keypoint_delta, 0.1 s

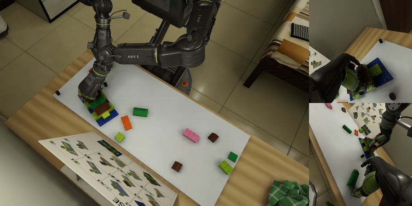R -192 817 675, 0 100 -1, -8 -1 -100, 56, tips 15 -2 124, 15 95 125, 6 44 74, -10 40 66, -22 39 59. L -238 807 455, 1 100 -1, 78 0 62, 38, tips 15 -11 124, 15 -84 125, 6 -45 63, -10 -42 56, -22 -41 51. Base. Camera 877, 3 89 46, 100 -3 0

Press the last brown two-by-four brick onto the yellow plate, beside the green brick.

R500500500500500504500500495i499500500m500500500r500500500l501500500 L503505496488500491512500511t501485499i501515499m500500500r500500500l500500500 B500500500
